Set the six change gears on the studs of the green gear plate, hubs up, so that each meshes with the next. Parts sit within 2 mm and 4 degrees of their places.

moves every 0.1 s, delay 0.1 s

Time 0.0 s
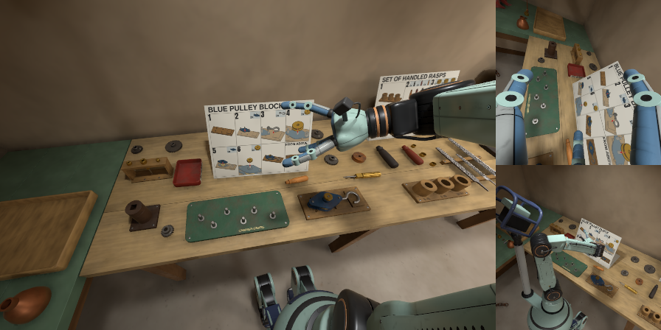C551 R527567331416548525531504595142t500418647i571541647m429541647e543502245

hold
R500503500
R500510500e500509501
R500518501e499518501
R500523500e498522502
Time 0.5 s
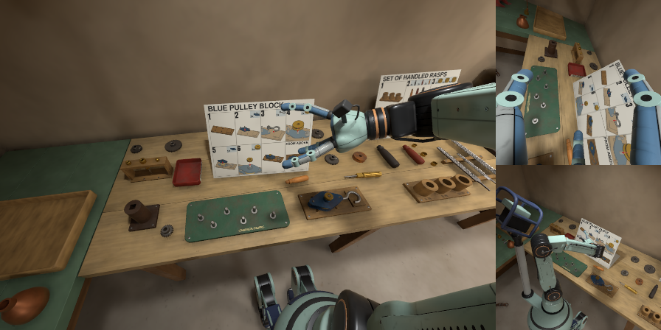C551 R527568331416548525531505595142t500418647i571541647m429541647e543502246

R500525500e499521503
R500523501e498520503
R500521501e497521502
R500514499e495521498
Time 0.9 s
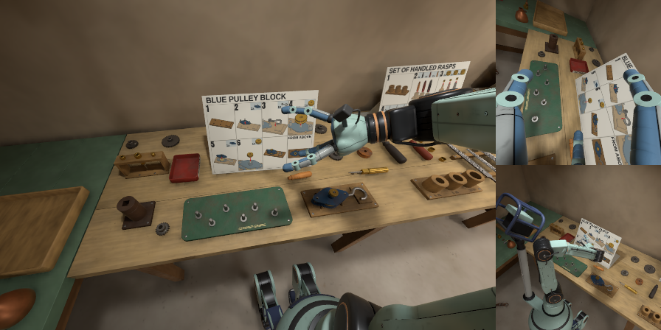C551 R528569329416548525531504595142t500418647i571541647m429541647e542502245

R500506499e495515497
R500501499
hold
hold
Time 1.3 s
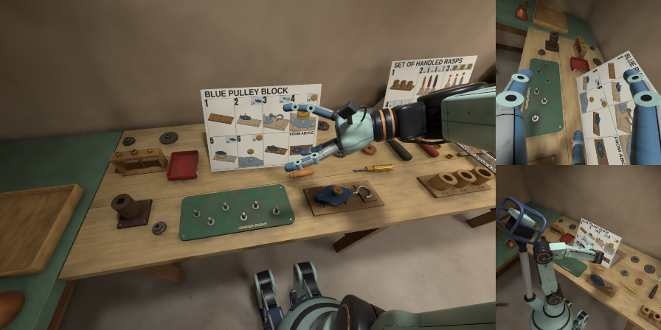C551 R528566328416548525531504595142t500418647i571541647m429541647e541502243

hold
hold
B500502499
B501505497
B502509494
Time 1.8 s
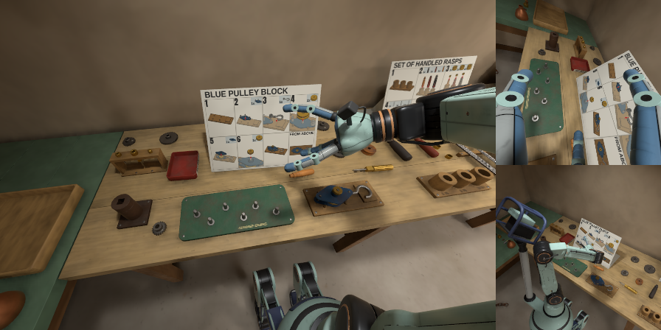C551 R528567328416548525531504595142t500418647i571541647m429541647e540502243

B503513491
B504516488
B505519486
B505523484
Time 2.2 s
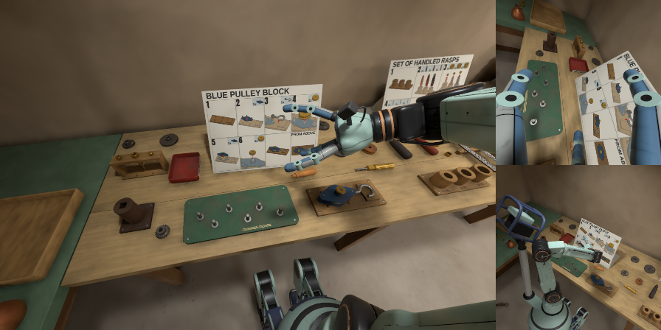C551 R528566328416548525531504595142t500418647i571541647m429541647e540502243

B506526482
B507529480
B507531478
B508533476
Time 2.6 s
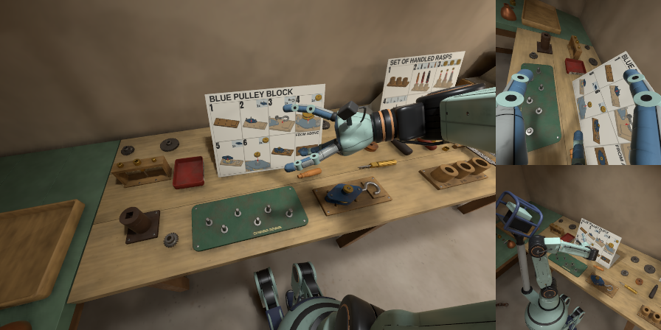C551 R528567328416548525531504595142t500418647i571541647m429541647e539502243

B508534475
B509536475
B509537474
B509538474
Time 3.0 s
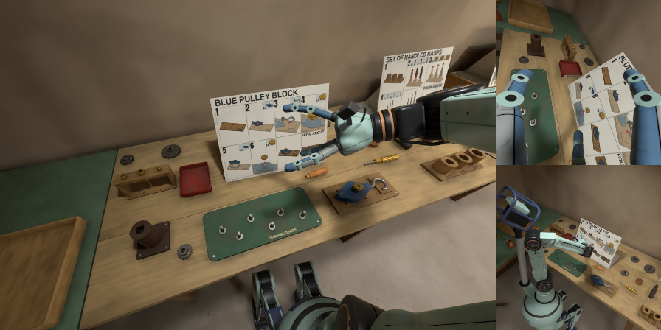C551 R528566328416548525531504595142t500418647i571541647m429541647e539502243

B509538473
B509537473
B509537474
B509537474
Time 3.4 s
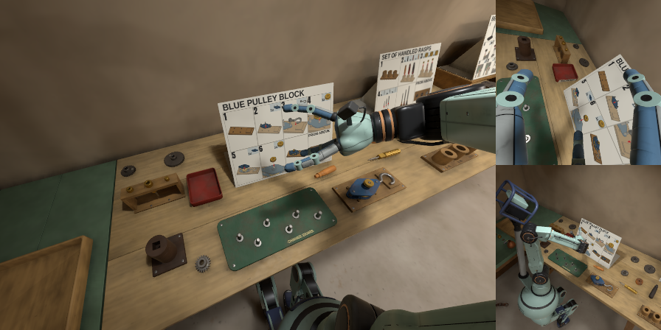C551 R528566328416548525531504595142t500418647i571541647m429541647e539502243

B509535475
B508533477
B507531478
B507528480
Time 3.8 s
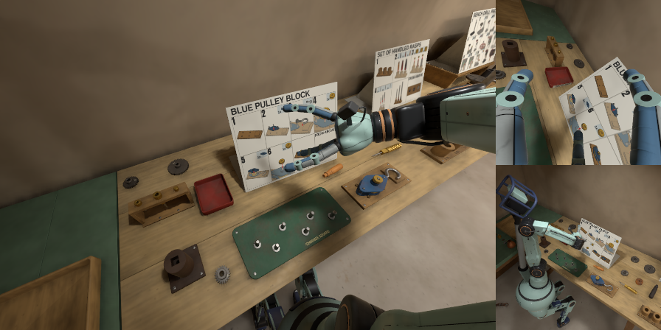C551 R528567328416548525531504595142t500418647i571541647m429541647e539502243

B506526481
B505523483
B505521486
B504517488
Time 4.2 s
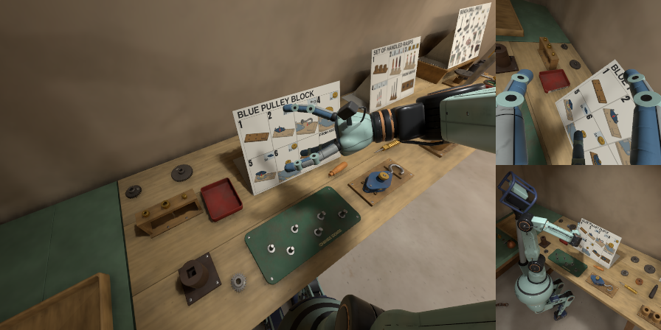C551 R528567328416549525531504595142t500418647i571541647m429541647e541502243

B503513491
B502510493
B501506496
hold
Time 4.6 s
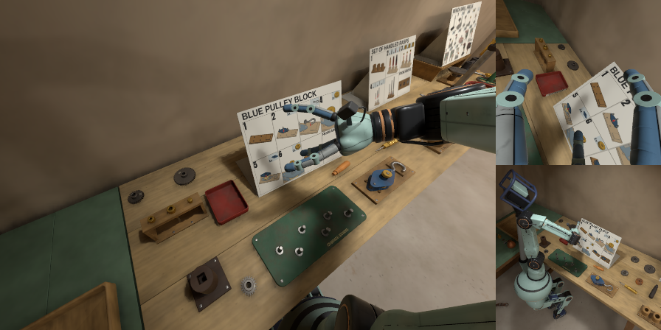C551 R528567328416549525531504595142t500418647i571541647m429541647e541502243

hold
hold
hold
R498500501500500499500t500501500i499500500m501500500
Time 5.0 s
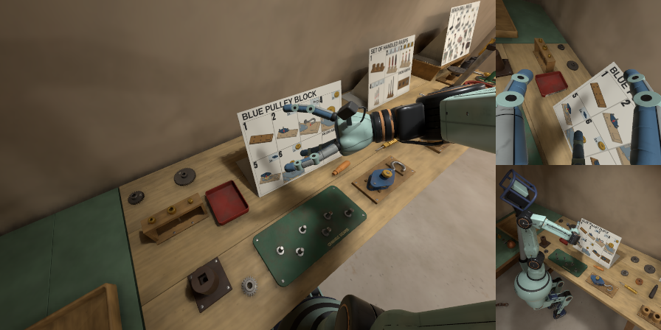C551 R528567328416548525531504595142t500418647i571541647m429541647e541502243

R494502504499499496500t500512500i490494500m510494500
R487504507497499492500
R477507511497499487500t500511500i491495500m509495500
R468508512499499484500t500507499i491495499m509495499
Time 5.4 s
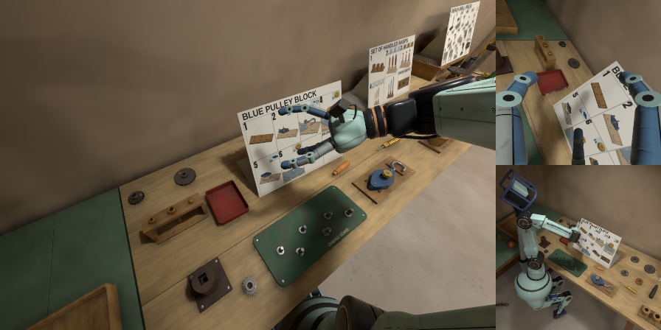C551 R524568330420556522530505595126t500429647i562535647m438535647e543501241

R461509511502501483500t500506500i491495500m509495500
R457510508505503483500t500505500i491495500m509495500
R453512505508504485500t500506500i490494500m510494500
R451514504510503486500t500507500i490494500m510494500
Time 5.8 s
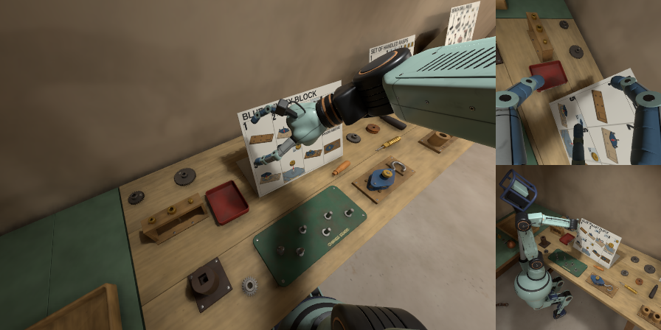C551 R506573335438574526532493595106t500436647i552530647m448530647e550501236

R451517503509501487500t500508500i490494500m510494500
R451520503508499488500t500508500i490494500m510494500
R453523504506497488500t500508500i490494500m510494500
R453525504504495488500t500508500i490494500m510494500
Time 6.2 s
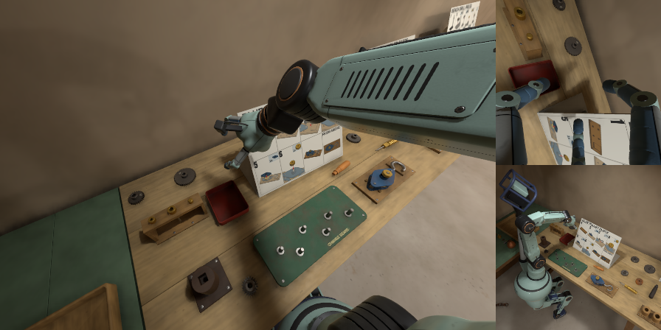C551 R485581337453581536529476593082t500446647i540523647m460523647e554501246

R454527505502495488500t500508500i489494500m511494500
R455528507499495487500t500511500i489494500m511494500
R457529509496495485500t500512500i495497500m505497500
R459529511494496485500t500512500i495497500m505497500
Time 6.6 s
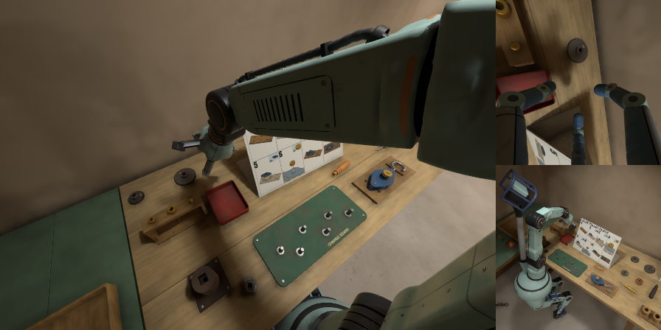C551 R466594340468589533517471594056t500457647i528516647m472516647e539506265

R462529513491496486500t500512500
R463529514489496488500t500503499i494496498m506496498
R465529516488495489500t500511496i484491493m516491493
R468527516488495489500t500504499i496498499m504498499
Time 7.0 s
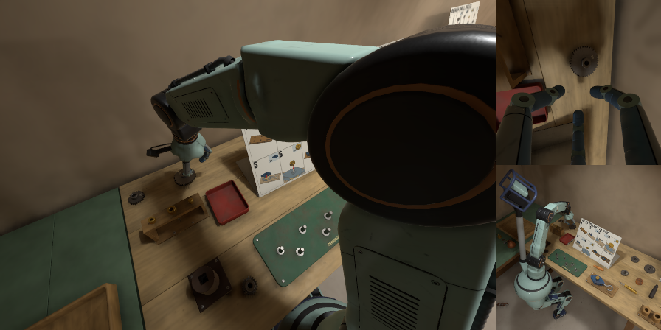C551 R450607345486598517506483598041t500468646i523513646m477513646e517520282

R473523514490497491500t500510498i491495497m509495497
R479518511493498493500t500497502i506503503m494503503
R487511507495499495500t500498502i507504503m493504503
R493506503496499498500
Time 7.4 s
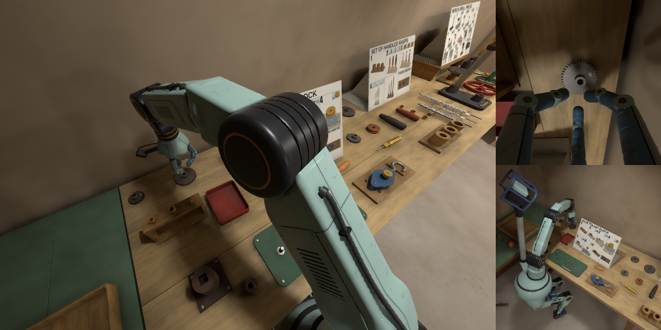C551 R440615350498600503500497600024t500476645i516509644m484509644e505534291

R498503501
R500501501
Ri501501500m499501500
hold
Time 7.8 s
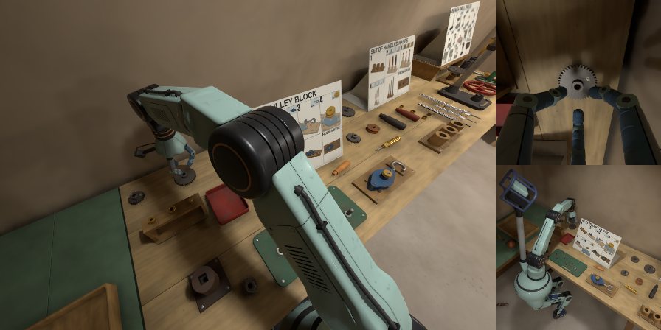C551 R438617351500600500499500600039t500472647i524514647m476514647e502539294

hold
R499508499
R498517498
R498520498
R499518499
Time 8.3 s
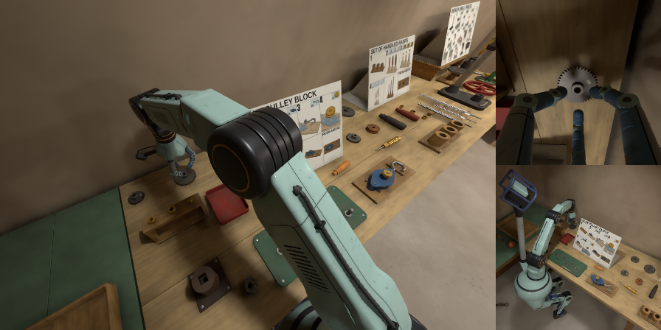C551 R438621351500600500499500600040t500472647i524514647m476514647e501540294

R500514499
R500509500
R500504500
hold
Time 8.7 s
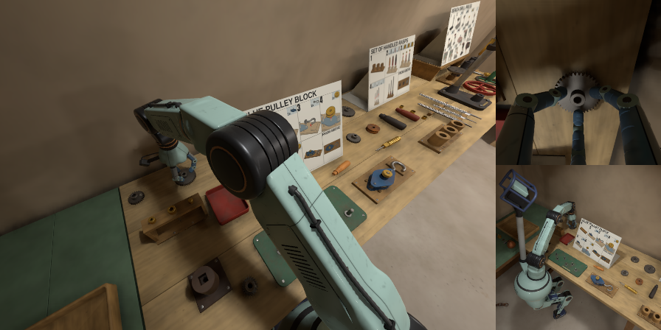C551 R438627350500600500499500600040t500472647i524514647m476514647e500541295

R500500500
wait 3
Rt500513500i489494500m511494500
hold
Rt500512500i489494500m511494500
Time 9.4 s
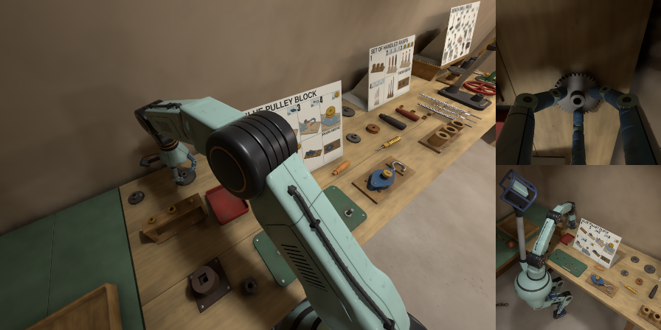C551 R438627350500600500499500600030t500478647i520512647m480512647e500541295

Rt500506496i492495495m508495495
Rt500513492i484490489m517489489
Rm517489488
R500497500m516490490
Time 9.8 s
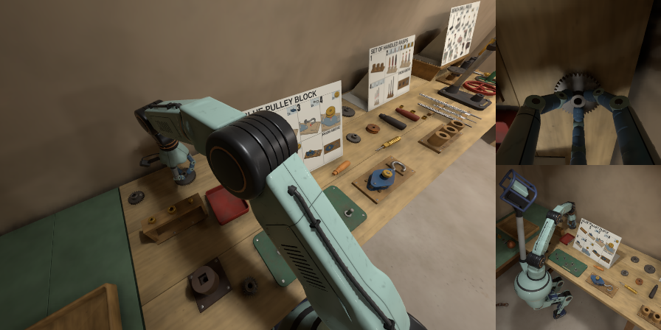C551 R438628350500600500499500600019t500482646i515508646m485509646e500541295

R500492500t500517491i481490488m520488487
R500484500i480489487m521487486
R500477500t500518491
R500476500t500520489i477487484m524485483
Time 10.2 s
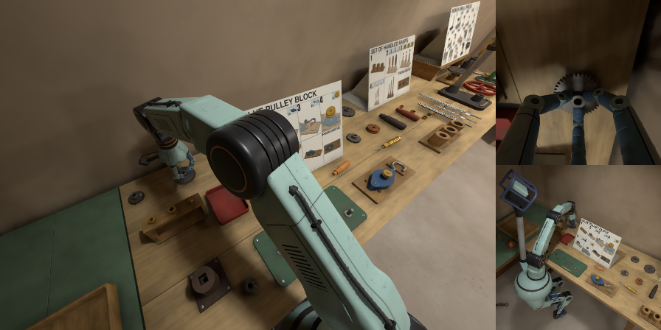C551 R438623350500600500499500600019t500482646i515509646m485509646e501540294

R500482500t500522487i474485481m527484480
R500489500t500525485i472483478m530483477
hold
hold
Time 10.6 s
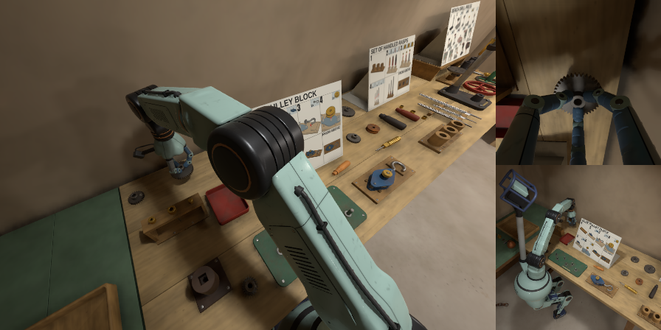C551 R438617350500600500499500600018t500483645i514509645m485509646e501539293

Rt500524486
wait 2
R510490497500499500500
R521481494500497500500
R533473490500495500500
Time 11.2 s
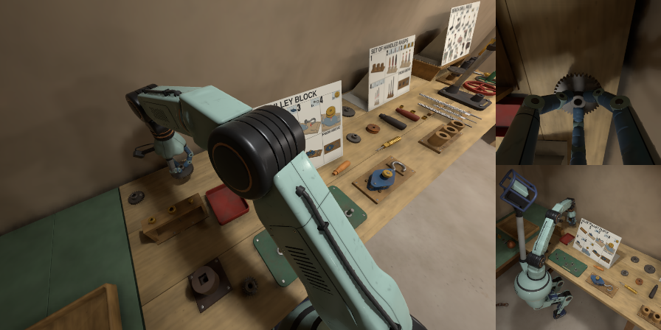C551 R441614349500600500498500600018t500483645i514509645m485509646e506534291

R540470488500494499500
R544470485500494499500
R545473482500494500500
R545477479499494500500
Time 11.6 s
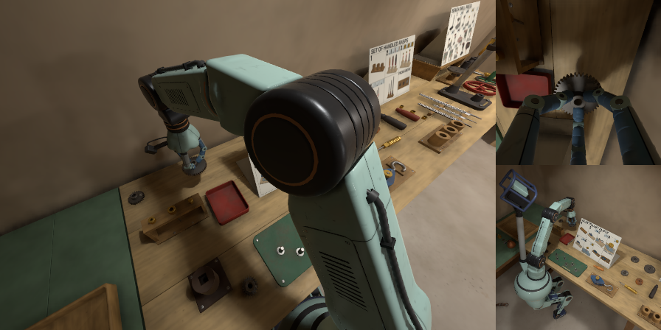C551 R458603343500600501489499599018t500483645i514509645m485509646e521519282

R545480475499494499500m529482477
R545485473500494499500
R546488472500494499500
R547491474499494499500
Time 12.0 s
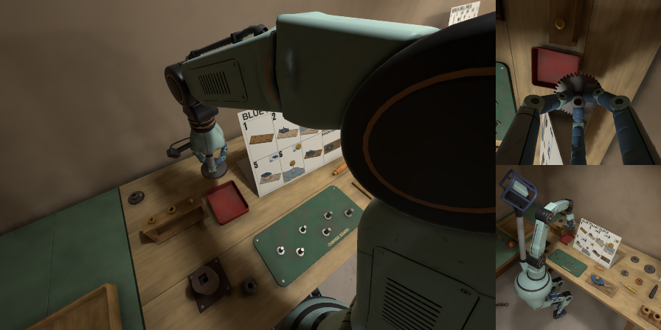C551 R478595332500600501480499598018t500483645i514508645m485509646e537508269

R549494477499493499500
R551497481499493499500
R552499486499494499500
R554500491499494499500
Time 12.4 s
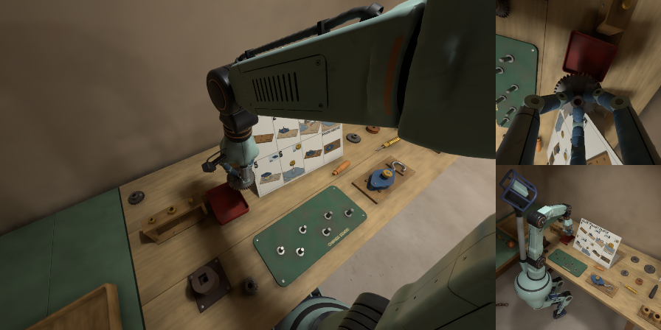C551 R497594324500600501471499596018t500483645i514508645m485508646e547503258

R555501494500493499500
R555501496500493499500
R555501498500493498500
R554502499500493498500
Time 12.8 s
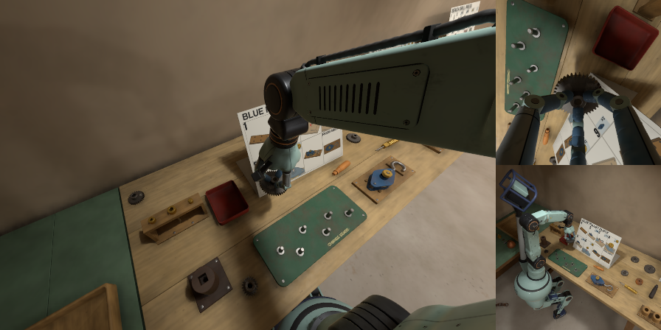C551 R523595320500600501460499592018t500483645i514508645m485508646e552501243

R555502499499493499500
R554504498499493499500
R554506498500493499500
R554509498500493498500
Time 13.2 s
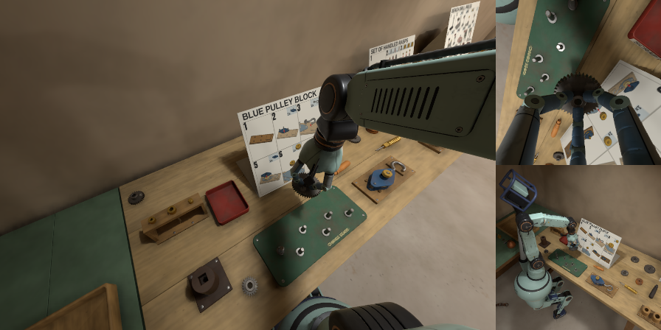C551 R547597319500600501451500587018t500483645i514508645m485508646e547501239

R554512497500493498500
R551517495500492499500i473483479m530483476
R547521491500492499500
R539522486500493499500
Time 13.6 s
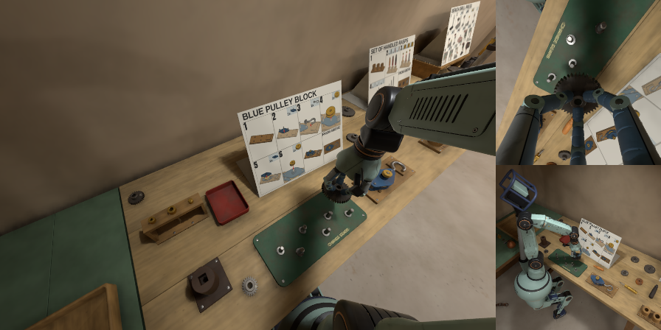C551 R569603317500600501441499581018t500483645i514508645m485508646e544502244

R528520483500494498500
R516513486500496498500
R508507491
R504503496
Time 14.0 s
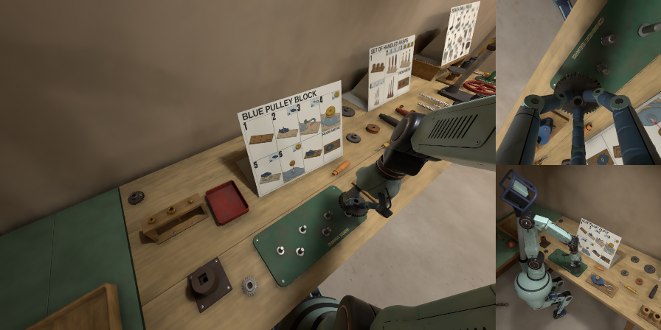C551 R580611311501600501435500576018t500483646i515508645m485509645e543502247

R501500499
hold
hold
hold
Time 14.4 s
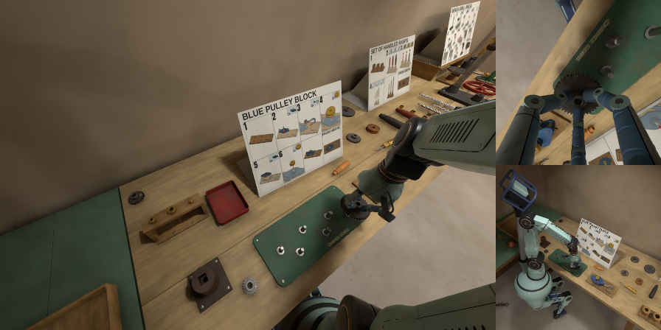C551 R581612310502600501435500576018t500483646i515508645m485509645e543502247

R501504500
R502508500499499500500
R501510500
R501510499
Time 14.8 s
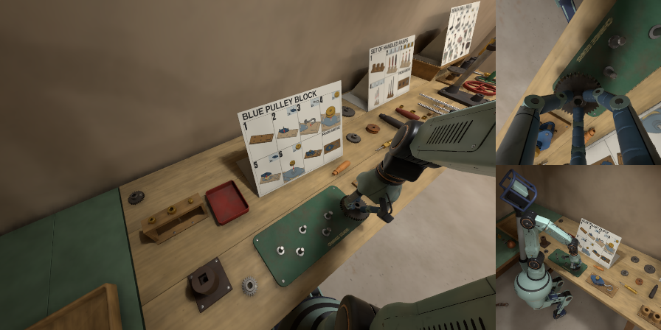C551 R581615310502600500435501576018t500483646i515508645m485509645e544502249

R500511499
R500512500i472485479m529482476
R500512500
R500510500
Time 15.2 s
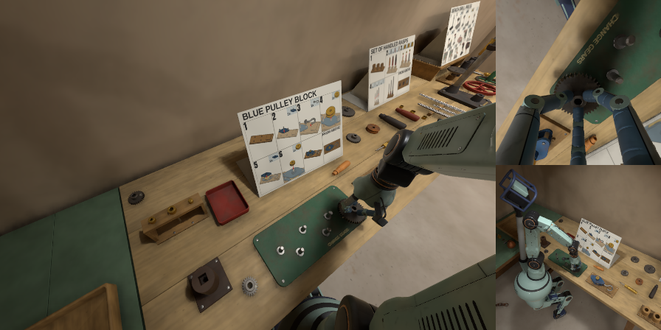C551 R581620310502600500435501576018t500483645i514508645m485508645e546502253

R500508500
R500506500
R500503500
hold
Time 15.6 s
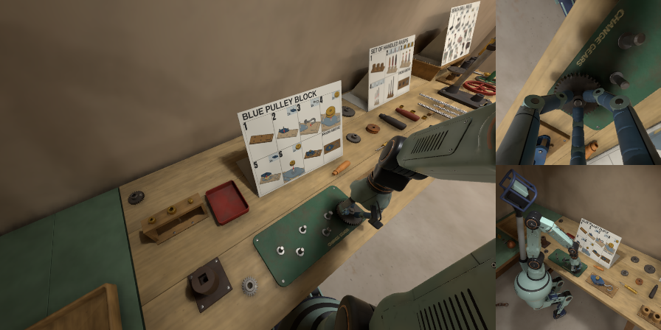C551 R581624310502600500435501576018t500483645i514508645m485508645e547503255

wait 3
Rt500513494i485491491m517490490
Rt500501500i499500500m501500500
Rt500498500i502501500m498501500
R500496500t500496500i503502500m497502500
